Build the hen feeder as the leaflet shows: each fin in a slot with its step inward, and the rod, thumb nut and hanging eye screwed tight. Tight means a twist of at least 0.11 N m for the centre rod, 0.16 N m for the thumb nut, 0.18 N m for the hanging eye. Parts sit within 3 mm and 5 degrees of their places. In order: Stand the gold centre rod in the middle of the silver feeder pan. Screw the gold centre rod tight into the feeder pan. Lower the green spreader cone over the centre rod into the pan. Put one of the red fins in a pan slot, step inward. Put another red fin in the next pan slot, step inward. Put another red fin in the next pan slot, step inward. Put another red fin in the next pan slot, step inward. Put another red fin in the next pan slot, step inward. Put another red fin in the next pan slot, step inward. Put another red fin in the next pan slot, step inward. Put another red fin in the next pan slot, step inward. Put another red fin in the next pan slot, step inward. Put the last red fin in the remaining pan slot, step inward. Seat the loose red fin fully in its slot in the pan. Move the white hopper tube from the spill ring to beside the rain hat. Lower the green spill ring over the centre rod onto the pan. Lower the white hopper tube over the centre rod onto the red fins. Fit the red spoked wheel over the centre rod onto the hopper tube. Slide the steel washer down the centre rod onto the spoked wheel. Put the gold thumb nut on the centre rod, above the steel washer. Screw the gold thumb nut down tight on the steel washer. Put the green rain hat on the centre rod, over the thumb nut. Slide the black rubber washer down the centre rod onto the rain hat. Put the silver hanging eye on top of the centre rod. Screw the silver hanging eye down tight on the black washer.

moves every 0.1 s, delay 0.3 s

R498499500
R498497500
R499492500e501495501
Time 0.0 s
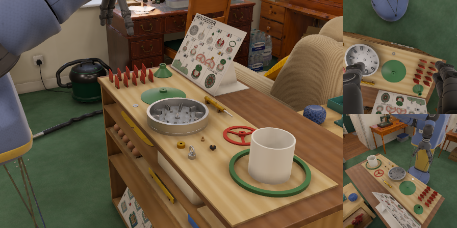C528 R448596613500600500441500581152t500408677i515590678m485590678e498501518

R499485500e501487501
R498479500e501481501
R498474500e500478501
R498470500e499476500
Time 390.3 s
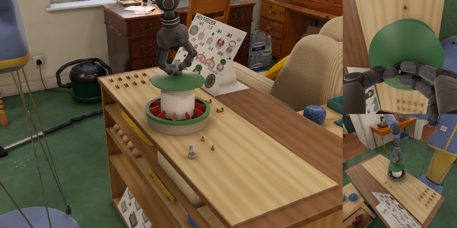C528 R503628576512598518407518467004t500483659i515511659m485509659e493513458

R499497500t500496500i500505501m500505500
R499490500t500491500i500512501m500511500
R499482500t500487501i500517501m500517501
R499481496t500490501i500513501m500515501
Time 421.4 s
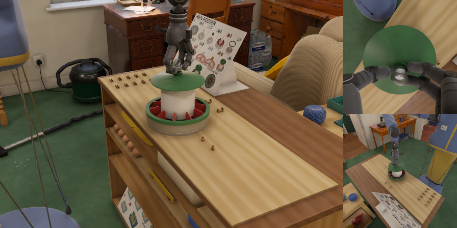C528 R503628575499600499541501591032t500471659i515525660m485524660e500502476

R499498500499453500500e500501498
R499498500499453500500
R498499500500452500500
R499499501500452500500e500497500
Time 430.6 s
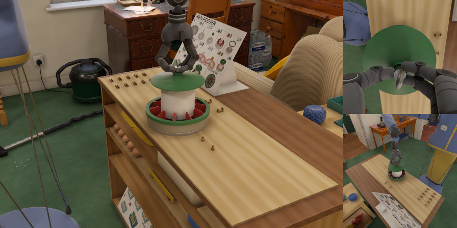C528 R503628575500600500594500535010t500479659i515512660m485513660e500511474

R499498500500475500500t500497500i500503500m500503500
R499498500500460500500t500497500i500503500m500504500e499495501
R499497500500452500500t500491499i500512499m500512499
R498497501500451500500t500490500i500517499m500514500e499493501
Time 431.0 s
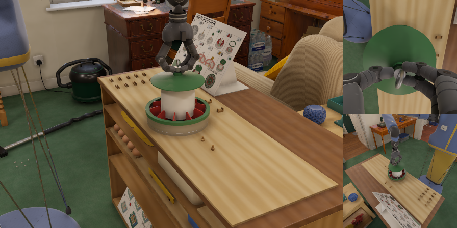C528 R503628575500600499591500542014t500477659i515514661m485514661e500507475

R498497501500451500500t500495499m500511500
R498497501499451500500i500506500e500495501
R499497500499451500500t500502500e499493500
R499497501500451500500i500498500
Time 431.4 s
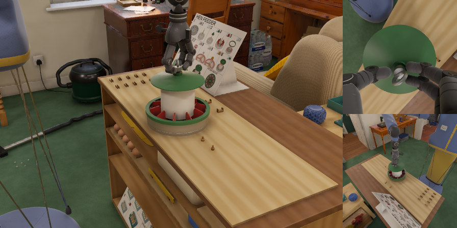C528 R503628575500600500548500588033t500469659i515524660m485524660e500504476

R499498500500452500500e499496501
R499497500500452500500
R498497501500451500500e499493502
R498498501499452500500
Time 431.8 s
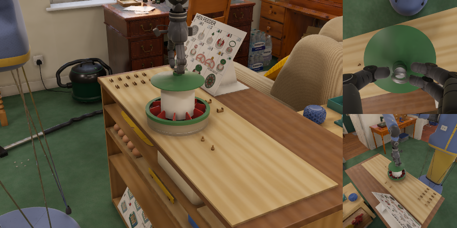C528 R504627575500600499486501599039t500469658i515531660m485530660e500501477

R498497501499452500500e500502498
R499497501500453500500
R499497500500453500500
R499497500500452500500e499494500
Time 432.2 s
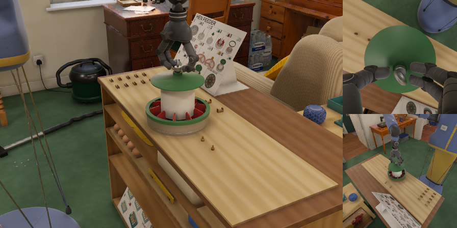C528 R503627575500600499419501559038t500469659i515529660m485530660e499498478

R498498500500452500500
R498497501500451500500e499494501
R498498501500451500500
R499497501500451500500e498492501
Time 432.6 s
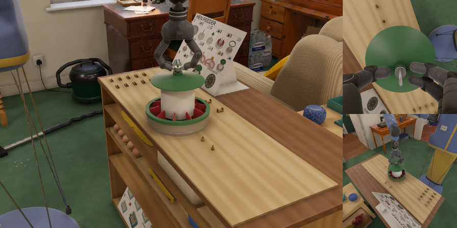C528 R504626575500600499400500494038t500469659i515529660m485530660e499497478

R499497500500451500500
R499497500500452500500
R498497500500452500500e499495501
R498498500500451500500
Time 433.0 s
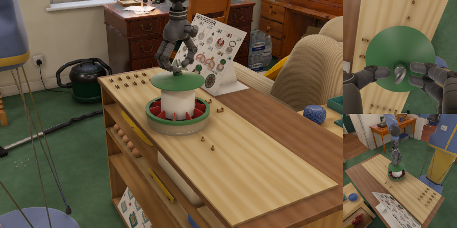C528 R503626575500600500429500429038t500469659i515529660m485530660e499494479

R499497501500451500500e499494502
R499497501500452500500
R499496501500451500500e498492502
R498498500500451500500e498492502
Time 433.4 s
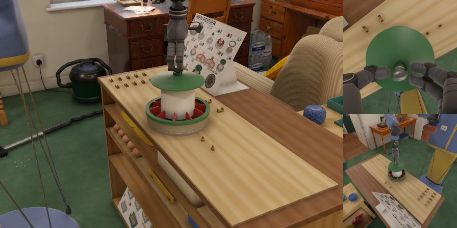C528 R503625575500600500493500400038t500469659i515529660m485530660e498491480

R498498500500452500500
R499497500500451500500
R499497500500451500500e498493502
R499497501500452500500
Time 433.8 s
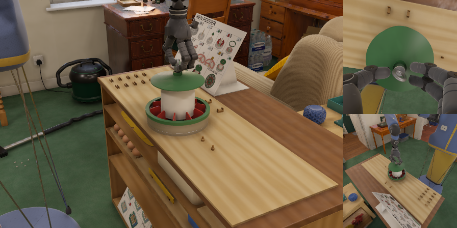C528 R503625575500600500560500420038t500469659i515529660m485530660e497487481

R498497501500466500500
R498498501500485500500
hold
hold
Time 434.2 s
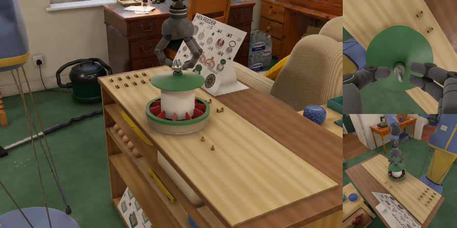C528 R503624575500600500598500479038t500469659i515529660m485530660e497484483

Rt500501500i500499501m500498500
R499498501500501500500t500505500i500495501m500495500e502510495
R499498501500502500500i500495500m500495500e502513492
Ri500495500m500495500e502514492
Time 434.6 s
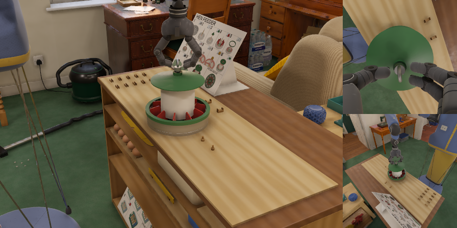C528 R503624575500600500600500492038t500469659i515529660m485530660e497483483

R498499500500502499500t500503500i500495500m500495500
R498498500500502499500i500495500m500495500
R499497501500502500500t500503500i500495500m500495500
Rt500503500i500495500m500495500
